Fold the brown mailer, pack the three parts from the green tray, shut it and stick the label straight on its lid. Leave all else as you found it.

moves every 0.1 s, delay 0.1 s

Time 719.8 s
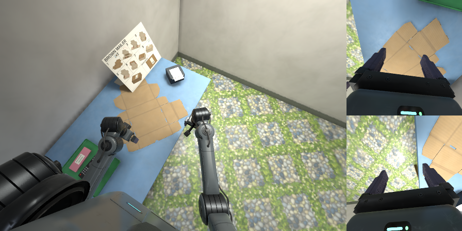C569 R530697305500600500413500549094e536644215 L437685289500600500413500549094e408641205

hold
B500503500
B501512500
B502523500
B502534500
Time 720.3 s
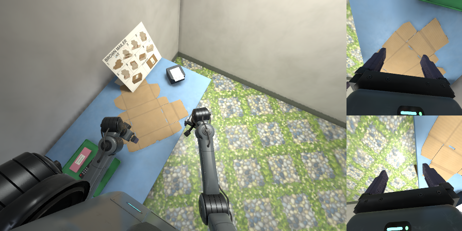C569 R533696303500600500413500549094e539643213 L439684287500600500413500549094e411640203

B502544500
B503552501
B504558501
B504562500
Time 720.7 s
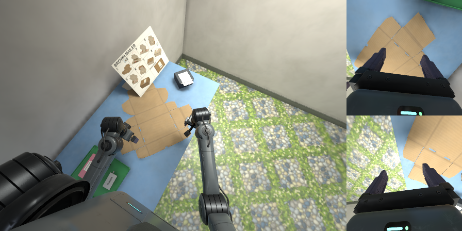C569 R525694307500600500413500549094e533641215 L432682292500600500413500549094e405638207

B504564500
B504564501
B504562501
B503558500
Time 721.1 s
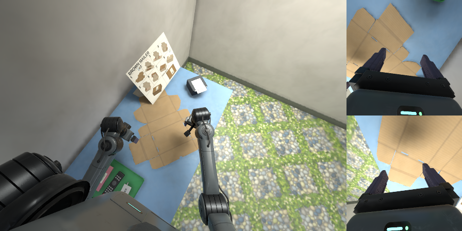C569 R528699306500600500413500549094e536646214 L435687291500600500413500549094e409643205

B503552500
B503544500
B502535500
B502524500
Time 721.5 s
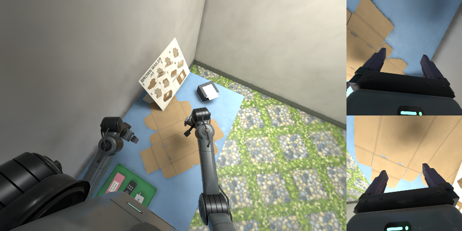C568 R528699306500600500413500549094e535646214 L435686291500600500413500549094e408643206

B501513500
hold
hold
hold
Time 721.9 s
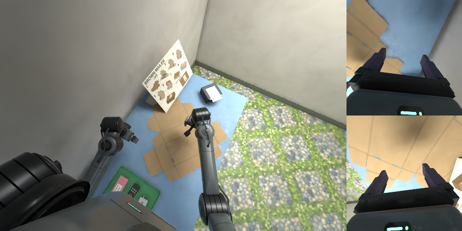C568 R535699305500600500413500549094e541645215 L441686289500600500413500549094e413643205

hold
hold
hold
hold
R509501496500495500460 L513503497502503498460
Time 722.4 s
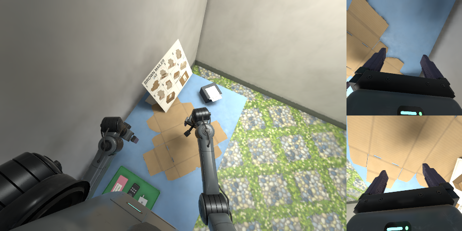C568 R535699305500600500413500549094e541645215 L441686289500600500413500549094e413643205

R520503491500489500460 L528506493504506496460
R535505483500482500460 L544510488506509494460
R544506479500476500500 L555512486507512492500
R548506477500473500460 L561512484508513490460
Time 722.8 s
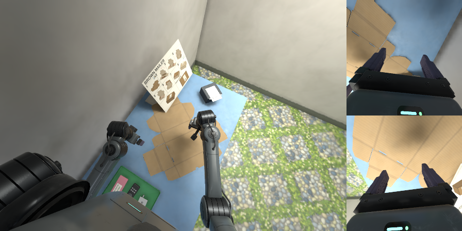C568 R543700301500600500406500534083e543647211 L453689286505600505417501556092e413641202

R549506478500473500460 L562512484509513490460
R549507478500473500460 L562513484509514490460
R548507478500473499460 L561512485508514490460
R548507477500474499460 L563511484508513490463e508506506
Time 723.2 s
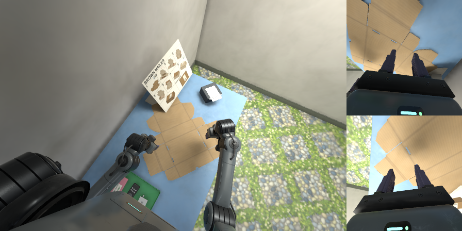C568 R565703292499600500400499492054e546649205 L479695280521597515431504572037e411640201

R547506478500475500460 L563512484508513490500
R536504483500480500467 L562512483508513490500
R524503489500486500500 L560511483508513491500
R512502495499493500500 L548509487507511493500
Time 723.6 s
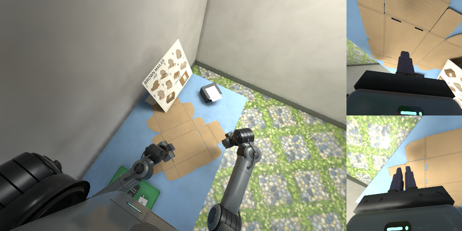C568 R584705282500600501410500457004e550650202 L507700273538590521447503585000e416643205

L534506492505508494500
L518503496
L505501498501501499500
hold
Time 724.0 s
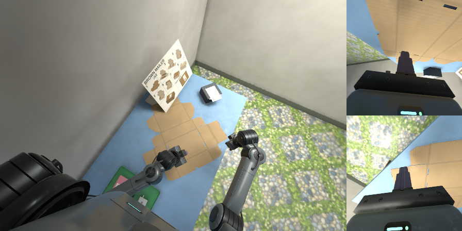C568 R587706281500600500413500451000e552650203 L522703269547585522458500591000e421646208

hold
R499509499 L500509500
R497520498 L501519500
R496532497 L501531500
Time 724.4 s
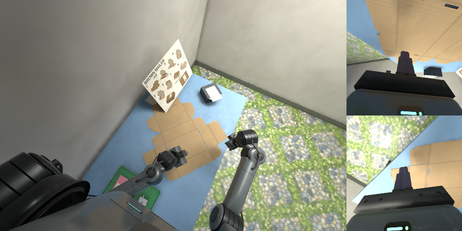C568 R587707281500600500413500451000e552650202 L522705269548585523458500591000e421646208

R496539498 L501540500
R498537499 L500541500
R499530500 L500535500e509502503
R499521501 L499524500
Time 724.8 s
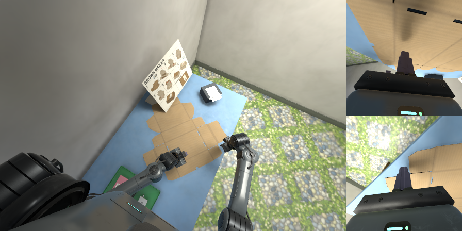C568 R586723280500600499412499452000e560649199 L523721268548585523458500591000e424647209

R500514500 L499513500
R500508500 L498508499
R500504500 L497507499
R500502500 L496509499
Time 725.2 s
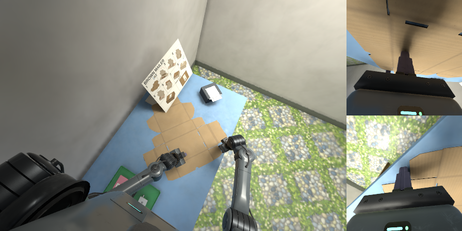C568 R586730280500600500412499452000e563648200 L523727268548585523458500591000e426647210

L495511498
L495513498
L494514498
hold
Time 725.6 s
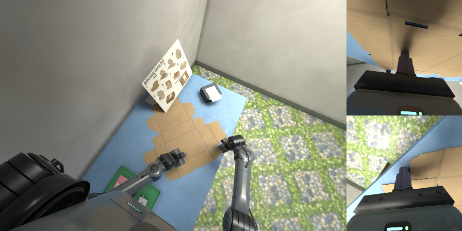C568 R586730280500600500413499452000e563648200 L523728268549584523458500591000e425647210

hold
R499501499 L494515497
L494516497
R497500498
R494500497
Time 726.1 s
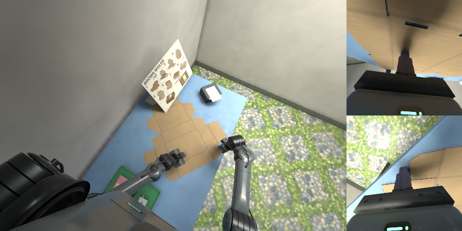C568 R585730280500600500412500452000e562648200 L523727268550584523458500591000e425647209

R493500497 L495516497
R494500497 L496516497
R495501497 L497516498
R494501497500499500500
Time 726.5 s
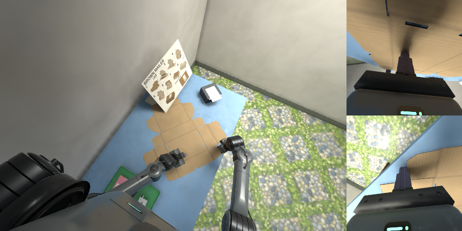C568 R584730279500600500412500452000e562649198 L523727268549584523458500591000e425647209

hold
hold
L498516498
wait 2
R495501497502499503500
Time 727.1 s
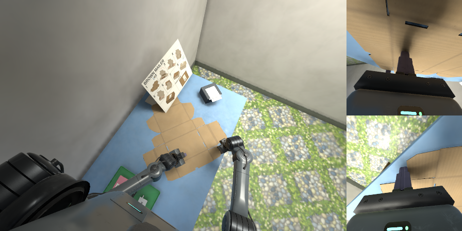C568 R584730279501600501412501452000e562649197 L523727268549584523458500591000e425647210

R496500497505499505500
R496500497507500506500
R496500497509500506500
R496500497510499506500
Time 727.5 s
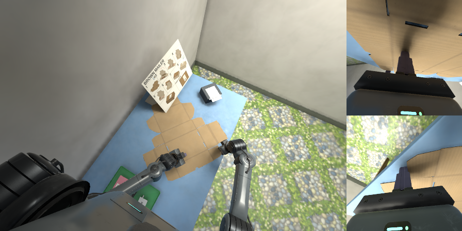C568 R584729279496599510412501452000e560650195 L523727268549584523458500591000e425647210

R495500497510500507500
R495500497507506505500
R496500496503511503500
R496498497500508501500
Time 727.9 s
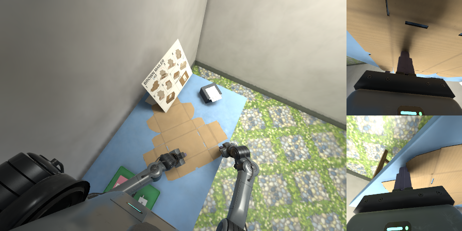C568 R584729279490597524409501458000e556652190 L523727268549584523458500591000e425647210

R496496497
R495493497
R494492496
R493491496
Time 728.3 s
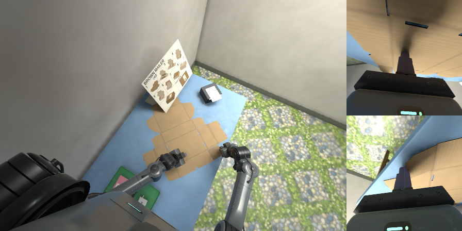C568 R583726279491597524407501463000e554652188 L523727268549584523458500591000e425647210

R493490496
R492490495 L497516498
R491490495
R489491494499499501500
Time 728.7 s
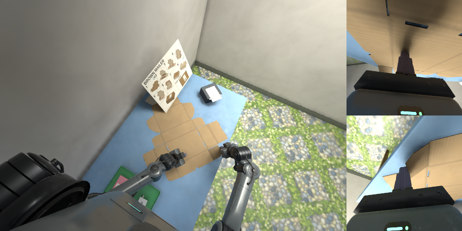C568 R581721278491597524407501462000e551652188 L523727268549584523458500591000e425647210

R488492494497498500500 L496516497
R486493493494497499500
R484494492492496497500
R482496491490497497500 L495516497
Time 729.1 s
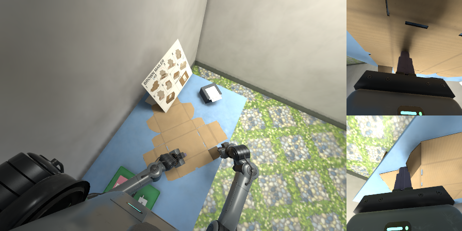C568 R577716276493598518409501459000e547653188 L523727268549584523458500591000e425647209

R482497490490499497500
R483498491491500496500
R484500491492500496500 L494516497
R486501492494500498500
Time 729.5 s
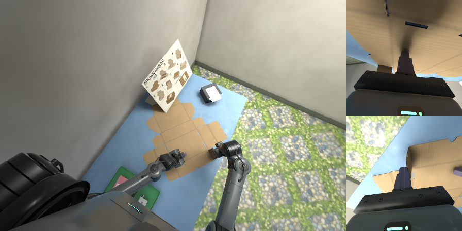C568 R569715273499600504410500457000e546653188 L523727268550584523458500591000e425647209

R488501494 L494516496
R493501497499500500500
R497501498
R499501499
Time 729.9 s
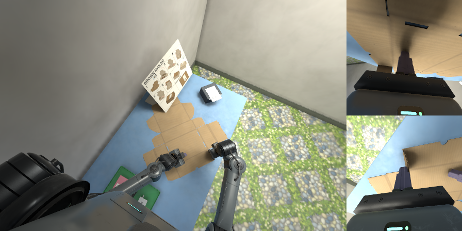C568 R566715271500600500410500457000e545653187 L523727268550583524458500591000e425647209

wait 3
R499501498
hold
hold
R499501498
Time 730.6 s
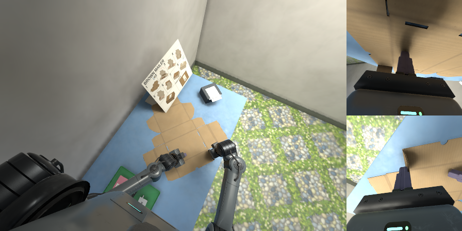C568 R566715271500600500410500457000e545653187 L523727268550583524458500591000e425647209

hold
hold
R500493499
R501487499
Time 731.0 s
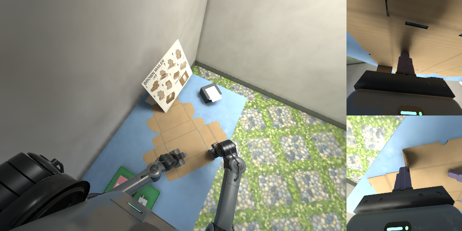C568 R566715270500600500410500457000e545653186 L523727268550583524458500591000e425647209

R500490499
Re497501497
hold
Re501500494
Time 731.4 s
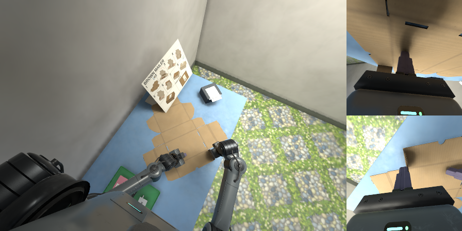C568 R566711271500600500410500457000e542653187 L523727268550583524458500591000e425647209

R502490499500500500540 L495512497499500502500
R507471500500500500540 L498505499500500501500
R511462501500500500540e488499509 L499496500500500500500
R511468500500500500540e494499507 L499486500
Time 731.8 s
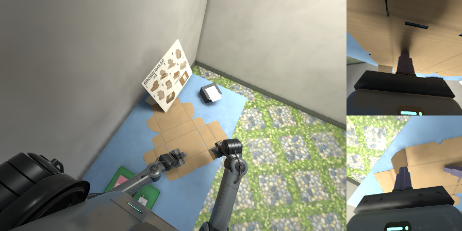C568 R568703271500600500410500457000e540653187 L523727268550583524458499591000e425647209

R508480499499500500540 L499474501500500501500
R504492500499501500540 L500462503500501503500
R501499501500500499540 L497461514501505509500
R500501500500500499540 L492468528502510517500
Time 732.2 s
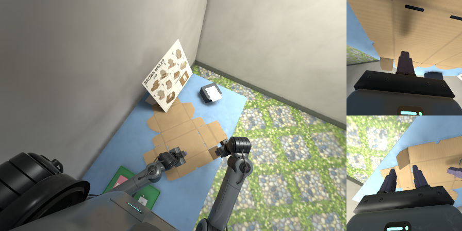C568 R571695271500600500409499458052e537652190 L522714270547585523459498591000e423646208

R500501501500500500535 L490477539503513523500
L488487543503515527500
L485493545504516528500
L484494546504515528500
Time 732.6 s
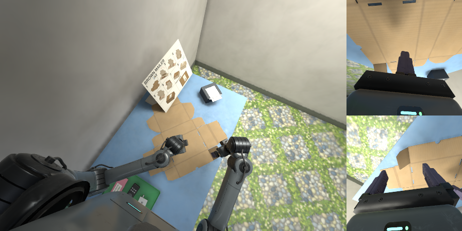C568 R571695271500600500409500457094e538652189 L517705286520596520482483597000e424652235

L485494547503515529500
L486492547503515529500
L487492542503513525500
L490494531502510518500
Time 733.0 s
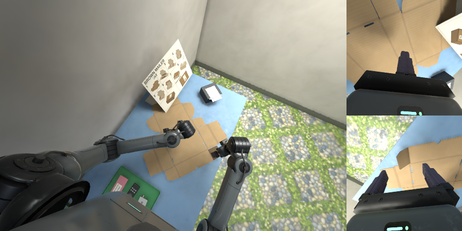C568 R571695271500600500409500457094e538652189 L511702306484595525513477596000e432649267

L493496518501506511500
L497498507501503505500
hold
L500501500
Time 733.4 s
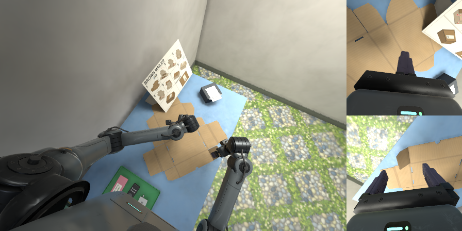C568 R571695271500600500409500457094e538652189 L508700313472592529525478594000e437645275

hold
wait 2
R501500501 L501501500
hold
hold
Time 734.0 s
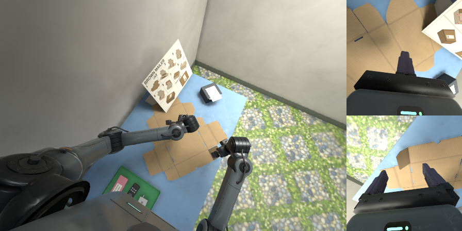C568 R571695271500600500409500457094e538652190 L508701313472592529525478594000e437645275

hold
L500501500
R500505500e501506500 L500505500e500506500
R501513500e501514500 L500513499e500514500
R500520500e501520500 L500520499e500520500
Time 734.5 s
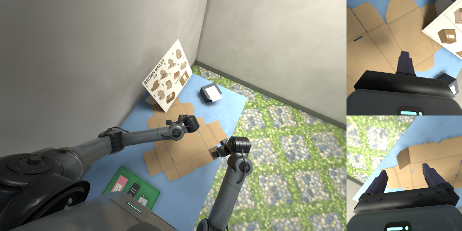C568 R571696271500600500409500458094e538653190 L508702313472592529525478594000e437646275

R500523500e500521500 L500523500e500521499
R500521500e500520500 L500521500e500521499
R500516500e499519500 L500516500e500519501
R500508500e499511500 L500509500e500511501
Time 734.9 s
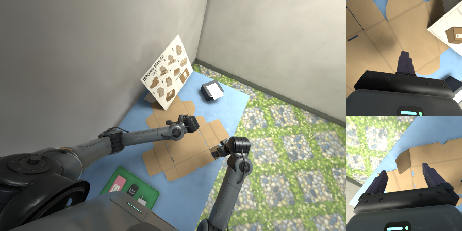C569 R570694271500600500409500458094e536651189 L508700313473592529526478594000e436644275

Le500503500
hold
hold
hold
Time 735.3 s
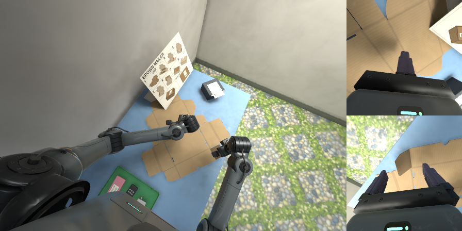C569 R569693270500600500409500458094e535650189 L506699312472592529525478594000e434643274

R501508501500500500474 L497501510500503506500
R502517501 L493503522501507512500
R503524502 L491505535503511519500
R501529501 L487506544503514525500
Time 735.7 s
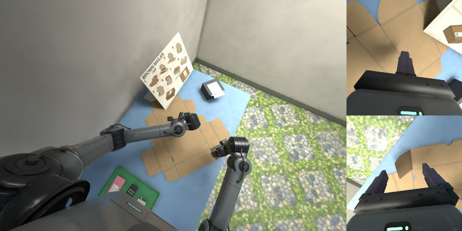C569 R570698270500600500409500458086e537651188 L504700318463587532534480592000e437642277

R501529500 L487506548503515527500
R500527500501500500482 L486506547504515526500
R500521500 L485506540503512521500
R499514499500500500474 L484508531502508514500
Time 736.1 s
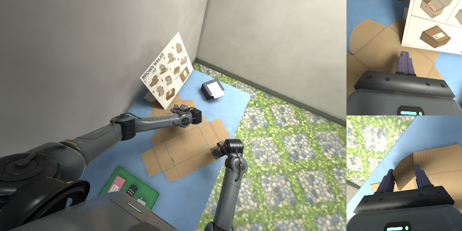C569 R570710270500600500409500458050e542651186 L498703339441565547559495581000e449634287

R497507499 L484510521501504507500
R494505497500500500490 L485511513500502502500
R491506494500501499490 L487509507
R490503494500501499472 L491507504
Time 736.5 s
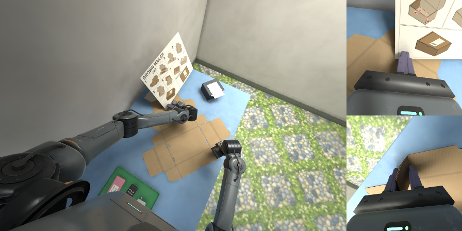C569 R568713270500600500409500458028e542651185 L491707347437559551564500577000e452632290

R491500495 L496503502
R491500496
R492500497 L500500500
R494500497
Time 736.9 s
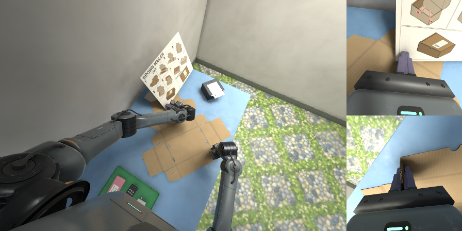C569 R564713268500600500409500458007e541651182 L489708348438559551564500577000e450632290

R497500499
hold
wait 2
L498501501
L497502502
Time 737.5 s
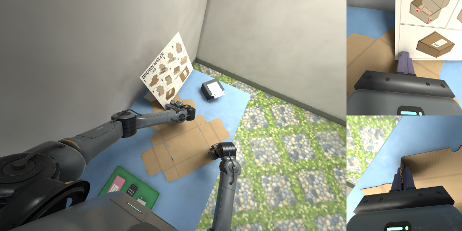C569 R563713267500600500409500458007e541651181 L489708348438559551564500577000e450632290

L497502502
L497502502
hold
R500500500 L498501501
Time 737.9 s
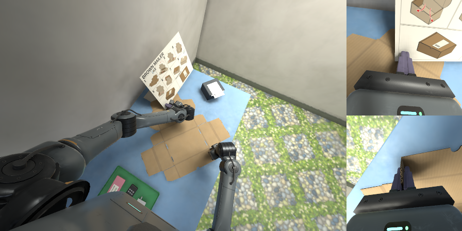C569 R563713267500600500409500458007e541651181 L488709349438559551564500577000e450632290

R500500499500500500500 L498502501
R501500498 L497502501
R502500497
R503500496 L497502502
R504500495
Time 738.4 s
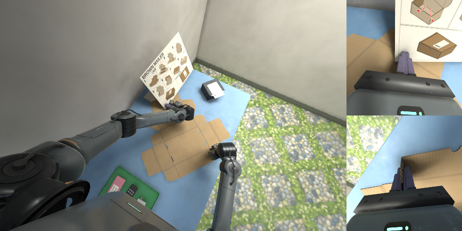C569 R563713267500600501409500458007e540651181 L488709349438559551564500577000e450632290

R505501494 L496502503
R506501493
R506501492 L495502504
R507501492 L494502505
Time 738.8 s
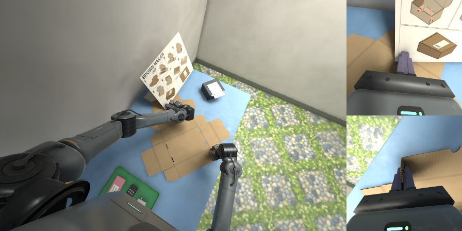C569 R563713267499600501409500458007e540651180 L488709349438559551564500577000e450632290

R507502492 L493502506
R507502492
R508502492 L492502507
R508502492 L491502508
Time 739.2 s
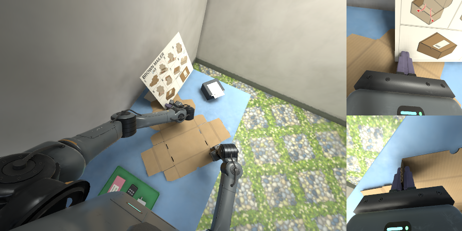C569 R564712266499600501409499458007e539651180 L488709349438559551564500577000e450632290

R508503492 L490502509
hold
L489502510
hold
